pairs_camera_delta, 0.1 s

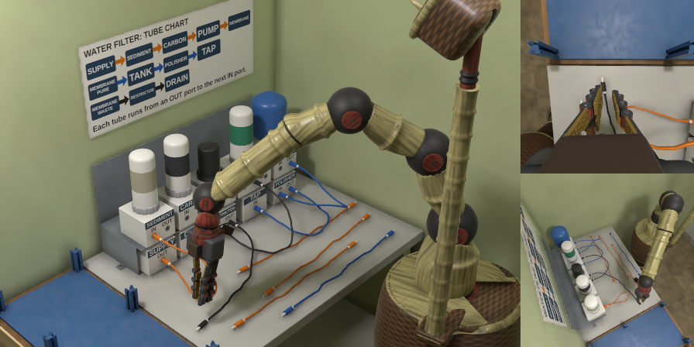R -156 317 2087, -10 92 38, -75 -32 57, 20. Camera 1418, 0 -87 -50

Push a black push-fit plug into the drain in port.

position x=-7 y=+20 z=-13 rotation rx=-0.4 ry=-4.6 rz=-2.6
